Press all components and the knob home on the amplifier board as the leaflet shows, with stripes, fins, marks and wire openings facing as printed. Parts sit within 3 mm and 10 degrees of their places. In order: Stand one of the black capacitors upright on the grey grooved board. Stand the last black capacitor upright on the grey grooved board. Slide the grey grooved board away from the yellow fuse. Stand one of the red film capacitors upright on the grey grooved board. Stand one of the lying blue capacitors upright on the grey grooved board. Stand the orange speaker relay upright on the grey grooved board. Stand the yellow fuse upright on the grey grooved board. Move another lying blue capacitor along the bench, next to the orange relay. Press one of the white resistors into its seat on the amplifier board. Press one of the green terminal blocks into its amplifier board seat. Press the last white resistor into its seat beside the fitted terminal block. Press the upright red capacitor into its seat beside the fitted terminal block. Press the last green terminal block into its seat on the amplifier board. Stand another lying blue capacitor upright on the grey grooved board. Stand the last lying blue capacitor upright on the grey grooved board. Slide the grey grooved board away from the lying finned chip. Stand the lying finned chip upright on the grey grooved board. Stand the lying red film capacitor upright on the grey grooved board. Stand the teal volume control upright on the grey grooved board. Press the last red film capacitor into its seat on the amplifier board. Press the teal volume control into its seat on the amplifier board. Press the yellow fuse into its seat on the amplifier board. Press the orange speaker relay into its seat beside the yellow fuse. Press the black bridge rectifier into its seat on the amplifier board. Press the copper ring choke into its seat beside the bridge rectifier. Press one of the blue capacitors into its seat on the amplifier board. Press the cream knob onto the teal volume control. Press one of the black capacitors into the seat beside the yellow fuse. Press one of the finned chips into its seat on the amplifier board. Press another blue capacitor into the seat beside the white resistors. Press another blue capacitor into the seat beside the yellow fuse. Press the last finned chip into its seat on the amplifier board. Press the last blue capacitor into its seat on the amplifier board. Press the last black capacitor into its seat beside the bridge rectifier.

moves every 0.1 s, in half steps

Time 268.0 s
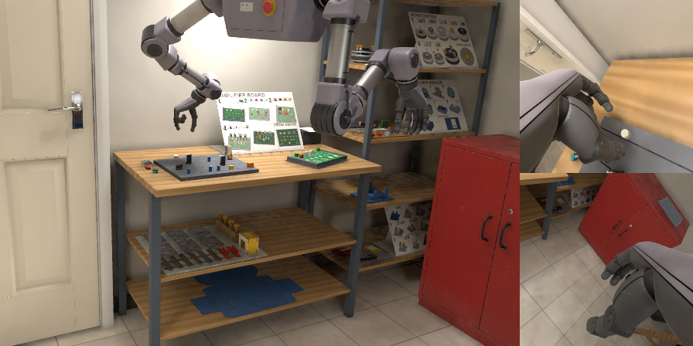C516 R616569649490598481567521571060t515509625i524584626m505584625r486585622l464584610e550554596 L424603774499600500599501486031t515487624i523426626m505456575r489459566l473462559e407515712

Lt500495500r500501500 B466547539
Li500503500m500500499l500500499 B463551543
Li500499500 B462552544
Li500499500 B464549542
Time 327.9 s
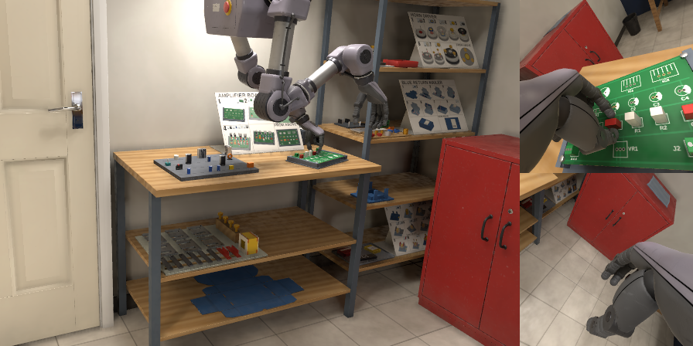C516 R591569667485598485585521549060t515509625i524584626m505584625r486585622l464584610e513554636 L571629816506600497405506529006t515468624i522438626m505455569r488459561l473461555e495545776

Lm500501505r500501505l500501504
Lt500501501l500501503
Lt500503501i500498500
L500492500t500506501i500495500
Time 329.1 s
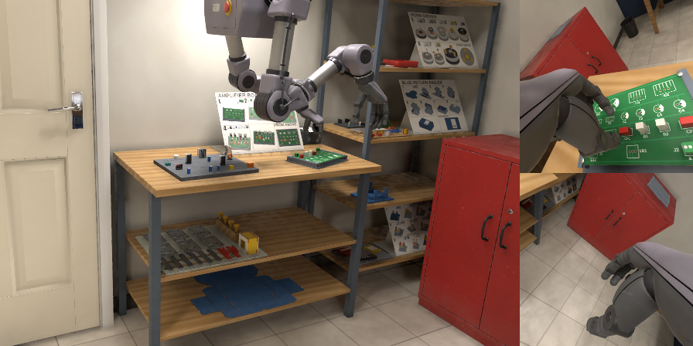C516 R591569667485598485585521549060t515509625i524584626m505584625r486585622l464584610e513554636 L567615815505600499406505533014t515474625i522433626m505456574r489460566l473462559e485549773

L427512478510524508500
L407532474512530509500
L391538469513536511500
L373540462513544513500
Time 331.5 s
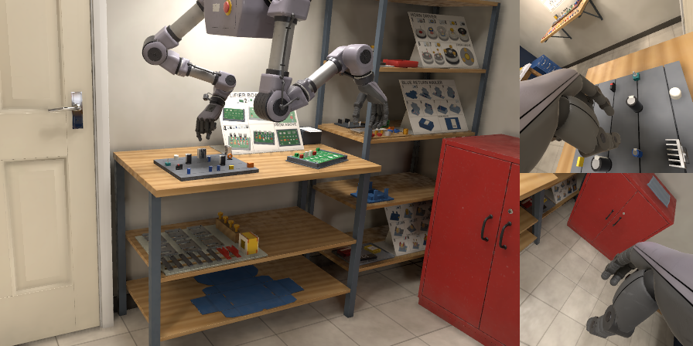C516 R591569667485598485585521549060t515509625i524584626m505584625r486585622l464584610e513554636 L451609763500600500549500587014t515474625i522433626m505456574r489460566l473462559e402525752

B493499496
B481497488
B467496479
B454495471
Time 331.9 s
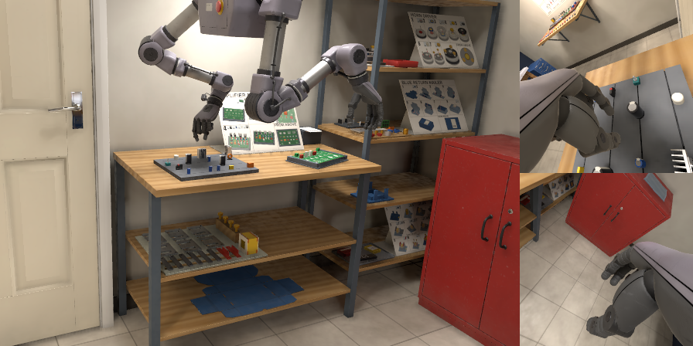C516 R585569660484598485586521546060t515509625i524584626m505584625r486585622l464584610e506554632 L448609760500600500552500586014t515474625i522433626m505456574r489460566l473462559e399525750

B444494465
B438494461
B436494460
B437494460
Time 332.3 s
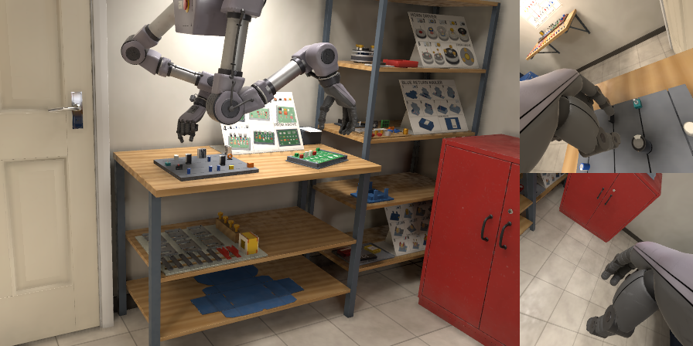C516 R557569632482598488591521535060t515509625i524584626m505584625r486585622l464584610e479554615 L433609749500600500562500579014t515474625i522433626m505456574r489460566l473462559e385525745

B441494462
B447495465
B456496471
B469497480
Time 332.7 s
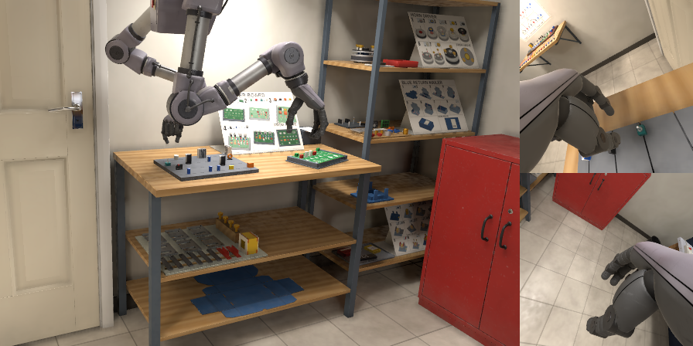C516 R535569615481598489594521527060t515509625i524584626m505584625r486585622l464584610e452554604 L421609742500600500568500573014t515474625i522433626m505456574r489460566l473462559e373525742

B482498489
hold
hold
hold
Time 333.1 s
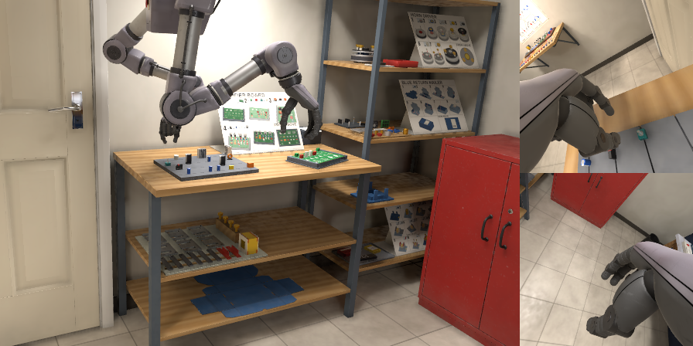C516 R530569612481598489595521525060t515509625i524584626m505584625r486585622l464584610e447554602 L420609741500600500570500572014t515474625i522433626m505456574r489460566l473462559e370525742

hold
hold
hold
L500514500
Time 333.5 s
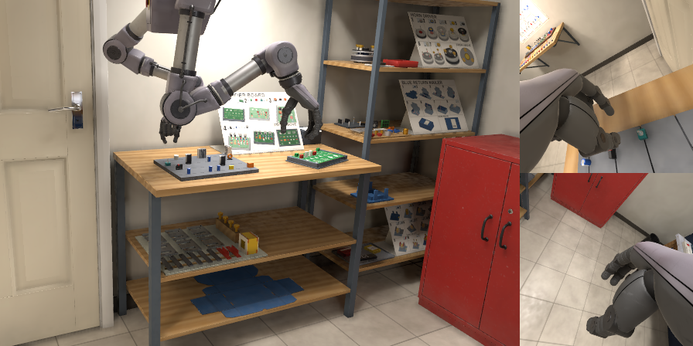C516 R531569612481598489595521525060t515509625i524584626m505584625r486585622l464584610e447554602 L420609741500600500570500572014t515474625i522433626m505456574r489460566l473462559e370525742

L498530501
L500546500
L500550500
L501544497
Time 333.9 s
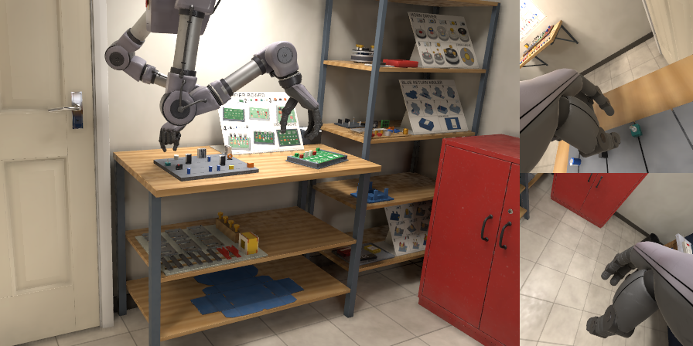C516 R530569612481598489595521525060t515509625i524584626m505584625r486585622l464584610e447554602 L419618741500600500570500572014t515474625i522433626m505456574r489460566l473462559e373530736

L499530498
L499514498
hold
hold
L500500500
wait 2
L501500502
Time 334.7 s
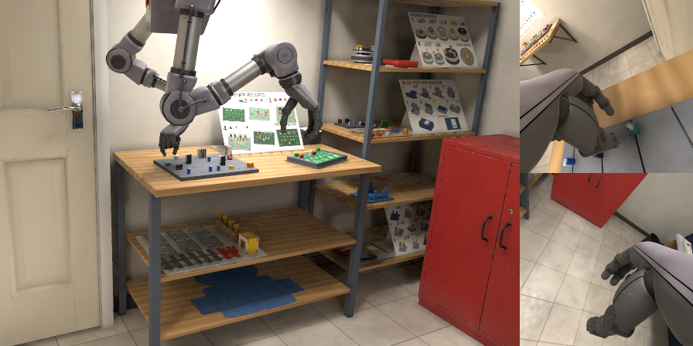C516 R530569612481598489595521525060t515509625i524584626m505584625r486585622l464584610e447554602 L419621741500600500570500572014t515474625i522433626m505456574r489460566l473462559e375533733

hold
L503500501
hold
hold
hold
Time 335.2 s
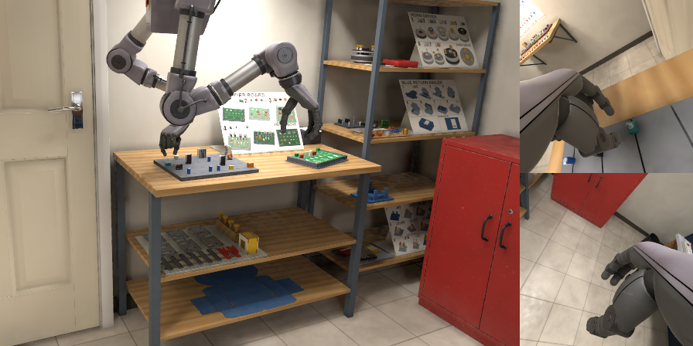C516 R530569612481598489595521525060t515509625i524584626m505584625r486585622l464584610e447554602 L420621741500600500570500572014t515474625i522433626m505456574r489460566l473462559e375533733

L492520510498502501500
L486540515
L488544514
L492534507
